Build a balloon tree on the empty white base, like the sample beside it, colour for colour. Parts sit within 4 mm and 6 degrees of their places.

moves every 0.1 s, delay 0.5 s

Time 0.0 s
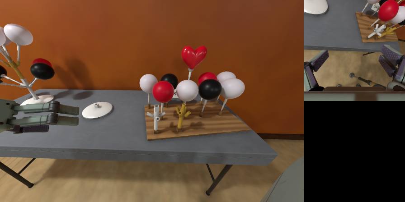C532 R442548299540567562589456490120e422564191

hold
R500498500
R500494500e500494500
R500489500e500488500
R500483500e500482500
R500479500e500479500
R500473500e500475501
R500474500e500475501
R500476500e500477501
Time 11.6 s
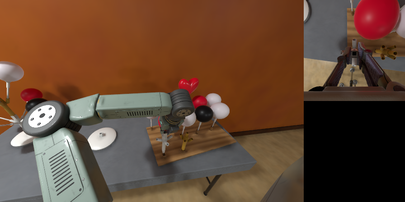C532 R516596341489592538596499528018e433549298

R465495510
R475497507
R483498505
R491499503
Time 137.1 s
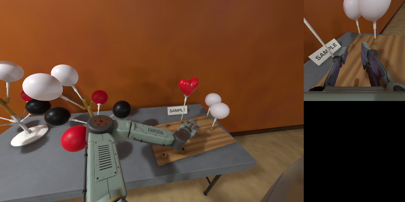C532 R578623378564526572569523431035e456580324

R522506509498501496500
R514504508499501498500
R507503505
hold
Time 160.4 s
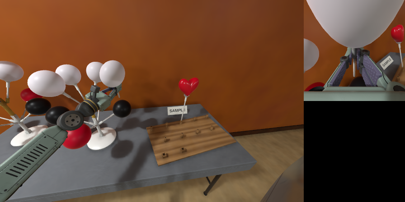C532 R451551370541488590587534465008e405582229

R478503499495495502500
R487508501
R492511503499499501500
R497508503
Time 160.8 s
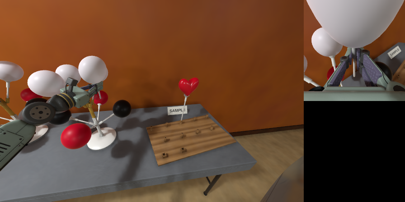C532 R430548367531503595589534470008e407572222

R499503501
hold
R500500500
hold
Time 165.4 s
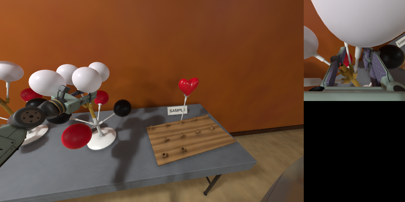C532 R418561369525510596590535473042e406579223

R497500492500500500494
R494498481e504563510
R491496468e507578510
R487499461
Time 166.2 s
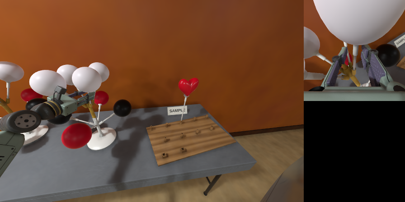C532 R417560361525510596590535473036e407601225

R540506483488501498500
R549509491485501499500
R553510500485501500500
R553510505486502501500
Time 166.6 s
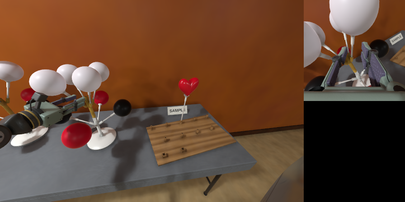C532 R417559344525515596590532472036e411603213

R546508508488503501500
R540506509491503502500
R537506510492502502500
R541506512492503503500
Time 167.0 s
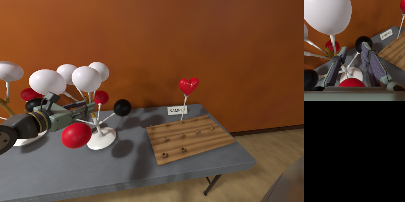C532 R437562340525533591591524466036e411589207

R546507515492503504500
R549508517493503504500
R550508517495503504500
R552508518496503504500e507464547
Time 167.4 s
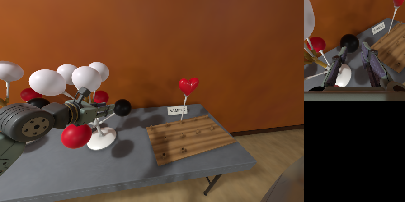C532 R455565344527546584589521460036e409572214

R552508519497502503500e503482558
R551508520498501502500e501500568
R551508520500500501500e506504569
R551508520502498499500e512505567
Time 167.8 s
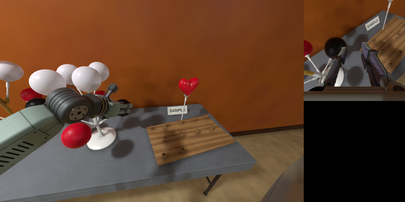C532 R475568351528557578586521454036e410553229

R552509520503497498500e516507567
R551510520504496497500e522509566
R551511521504495495500
R551511522505494494500
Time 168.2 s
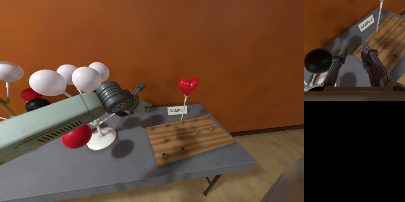C532 R497572360527560575585523452036e412549256

R550511522505494493500
R550512523505493492500
R548514525505492491500
R547515526505492490500
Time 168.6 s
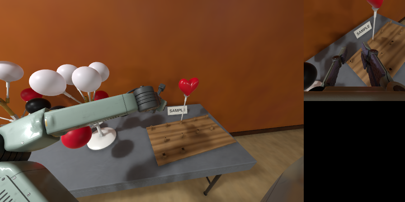C532 R519576369525556579588521457036e421551284

R544516528504492490500
R539516528503493491500
R533515528503494493500e538516526
R523513525502495495500e528504515
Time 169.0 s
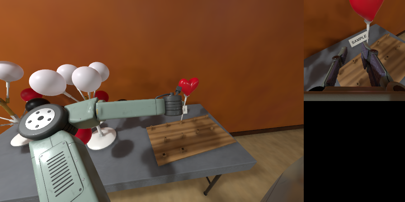C532 R540581379522547585594514468036e438552306

R514510522502497497500e520502509
R507508517501499498500e510504505
R501505510
hold
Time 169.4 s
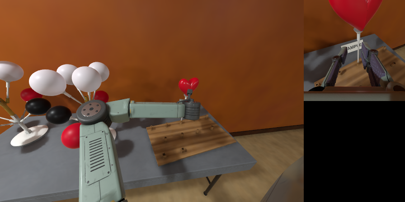C532 R557588390519540590598503478036e456559320

hold
hold
R501503507
R502505514
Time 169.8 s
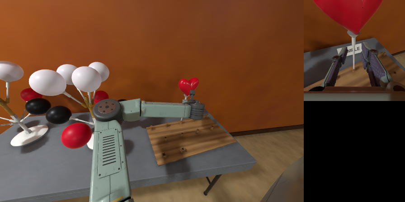C532 R562591397518538591598500481036e462560323

R503507520
R503507523500499500490
R503508524
R504509522
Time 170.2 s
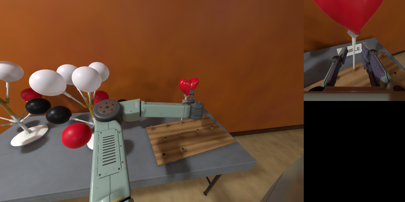C532 R562591398518538591598500481036e463561324

R503508518
R503505513
R501503507
R500501502
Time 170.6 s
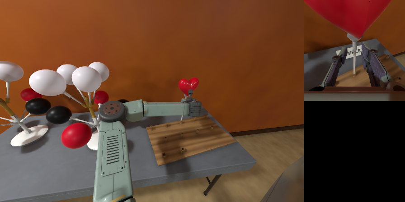C532 R563595408517538591598500482032e466564326

hold
R500500500500500500474
R500500500
hold
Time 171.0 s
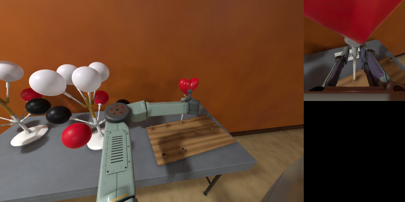C532 R564597413517538591598500482026e469567327

hold
hold
hold
hold
hold
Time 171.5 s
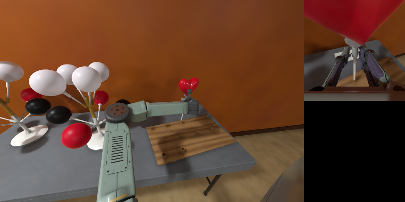C532 R564597413517538591598500482018e469567327

hold
hold
R500491500
R500482500e502487498
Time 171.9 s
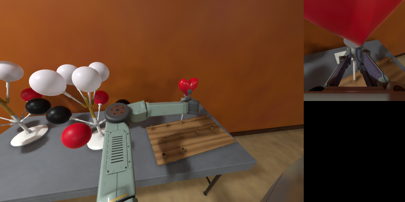C532 R564597413517538591598500482010e469567327

R500474500
R500471500
R498470500
R495467499500500501500
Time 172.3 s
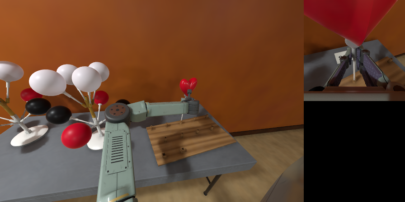C532 R564597413517538591598500482009e469566327

R487462497499499502500
R478458496498498503500
R471455495497497503500e485484489
R468456494496497503500e484495492
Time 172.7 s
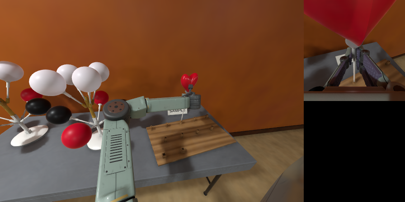C532 R564586413517538591598500482008e469560326

R465458495496497503500e485498493
R463458495496497503500e486493491
R462458495496497503500e487496493
R462461494495498502500e489495493
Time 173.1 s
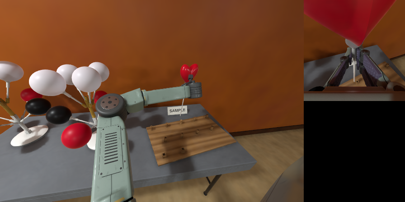C532 R557570412514540590599503484008e464552321

R460464495495498501500e487491489
R458464495496498500500
R457466494497499499500
R455469494497500499500
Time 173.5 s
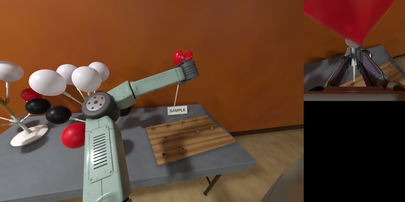C532 R542551409509546588599506487008e458550318

R453473494497501498500
R452476493498502496500
R450479492499502496500
R449481492500502496500
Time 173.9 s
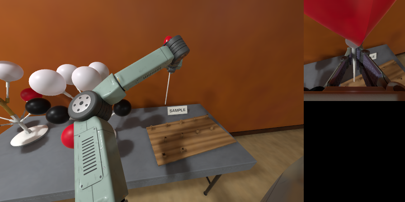C532 R525535407507552585599506489008e452545312

R448483492501502496500e475511485
R447484491502503496500e476512485
R448486491502503497500e479510485
R446485490502503498500e481509484
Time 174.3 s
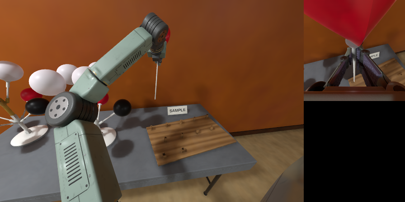C532 R505524403511555583599501486008e442545305

R449486491502502498500
R448486490502502498500
R446486490502503498500
R448486490503503498500
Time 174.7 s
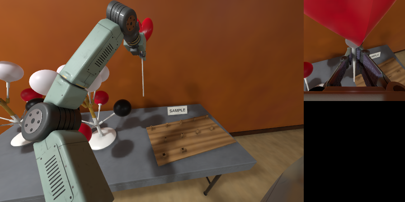C532 R482517399517553583598496482008e432550298

R448486490503502498500
R448485489503501499500
R447485489503502499500
R447485489503502500500e500492494
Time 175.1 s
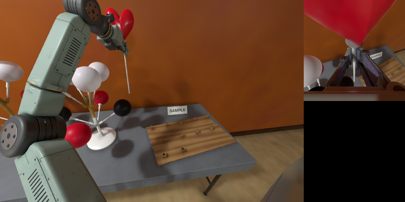C532 R460511395522550584597493478008e425552292

R446486489503502500500
R448486489503501500500
R452487490503501500500
R459489492
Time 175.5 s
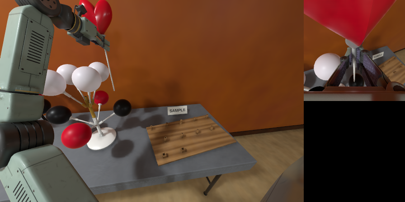C532 R438504390526545585596492474008e423551286

R468492494501500500500
R478494495501500501500
R487499497501500501500
R493504499
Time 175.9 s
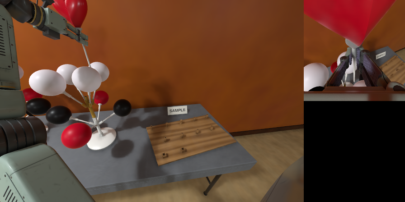C532 R416499385530542586595492471008e425544284

R496512500
R499518500
R501522499
R502523498
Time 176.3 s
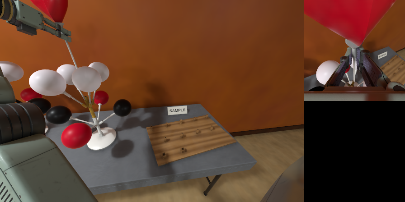C532 R403496382531540586595493469008e431535284

R501520498
R501515499
R501508500
hold
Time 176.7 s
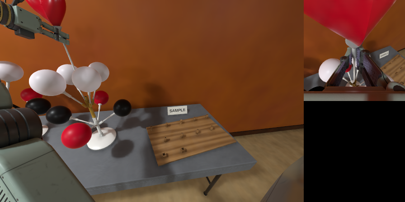C532 R402501382530540587595494470008e423545282

hold
hold
R500501500
R499502500
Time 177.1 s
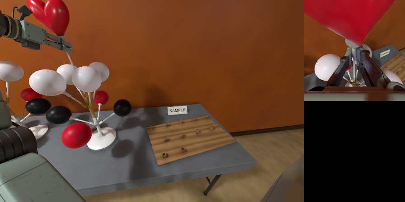C532 R403509381530540587595493470008e418553280

R498504500500500499500
R499505500
R500506500
R501505499
R501506499
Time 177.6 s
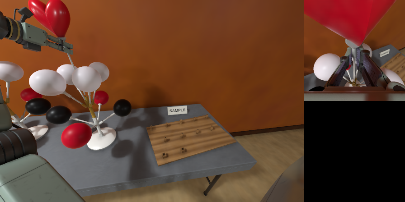C532 R403509381531540586595493469008e418553280

R500506500
R500506500e499510502
R501506500e498508501
R501506500e498508500
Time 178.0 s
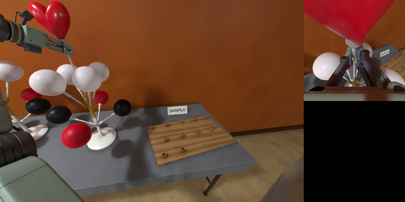C532 R402511381531540587595493470008e417556280

R500506500
R500505500
R500506500
R501506499
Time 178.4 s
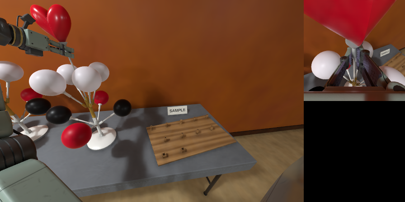C532 R403514381531539587595493469008e416560280

R500506499
R500506500
R500506500
R500506500
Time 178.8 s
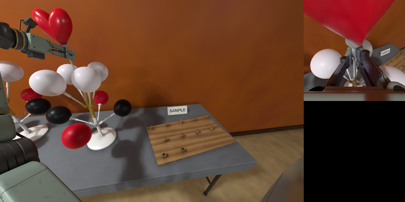C532 R403516381531540587595493469008e415562280

R500508500
R499500501
hold
hold
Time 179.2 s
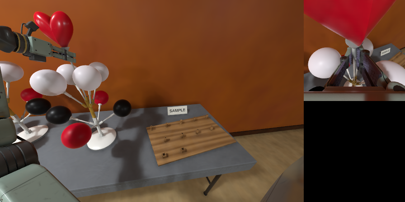C532 R403519381531539587595493469008e414565279

hold
hold
hold
hold
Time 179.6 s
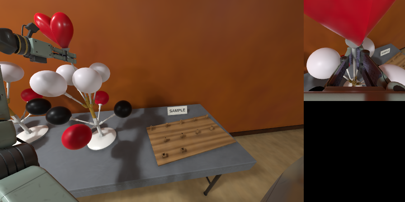C532 R403519381531540586595492469008e414564279

R504500495502500501500
R508500491503499503500
R511500488504500504500
R511500488504500503500
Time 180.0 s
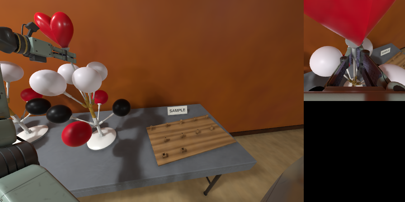C532 R403519381531540586595493469008e414564279

R510500488504500503500
R509500490503500502500
R506500494502501502500
hold
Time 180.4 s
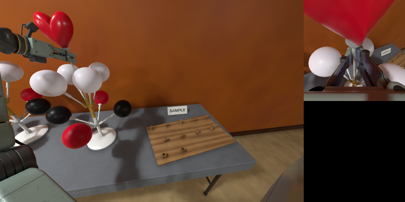C532 R405519378529538588595496470008e412569276

R500500500
hold
hold
hold
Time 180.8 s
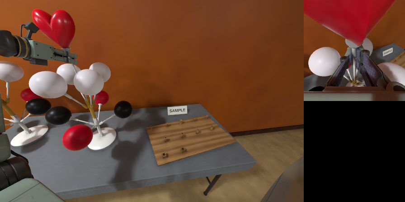C532 R409519374527534590595502470008e410574273

R500500500500500500534
hold
hold
hold
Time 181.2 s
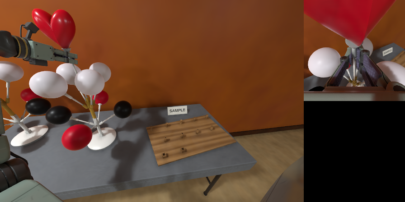C532 R409519374528534590595502469008e410574273

hold
hold
hold
hold
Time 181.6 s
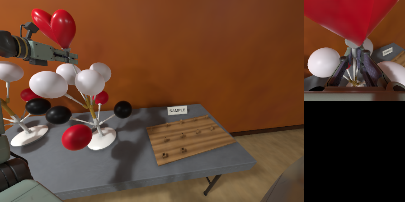C532 R409519374528534590595502469017e410574273

hold
hold
hold
hold
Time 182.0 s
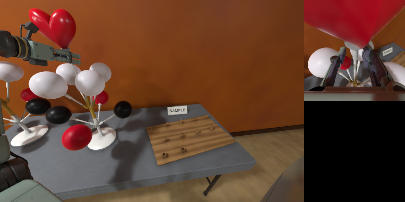C532 R409519374528534590595502469042e410574273

R498497493
R495494484500500500540
R491490473500500500540
R489488466500500500540
R487486459500500500540
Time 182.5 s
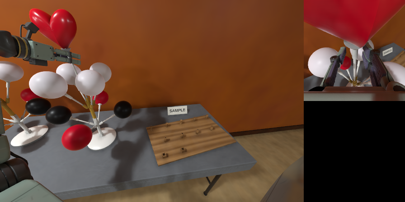C532 R409519374528534590595502469042e410574273

R486485454500500500540e495495479
R484488451500500500540
R484491450500500500540
R484494451500500500539
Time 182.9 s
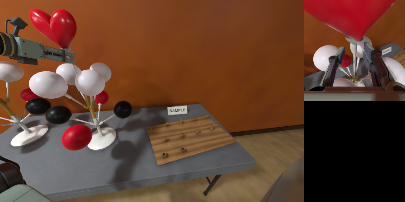C532 R406515364528534590595502470055e408572267

R486496455
R488498462
R490499469
R492499477
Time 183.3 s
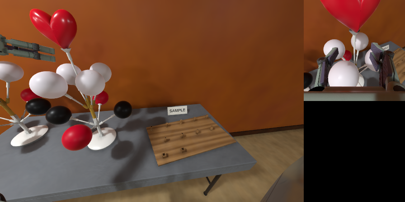C532 R400510343527533590595502470090e406571257

R494499483
hold
R499500498
hold
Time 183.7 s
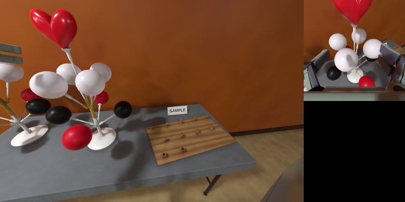C532 R395509327528533590595502470120e405571248

hold
hold
hold
hold
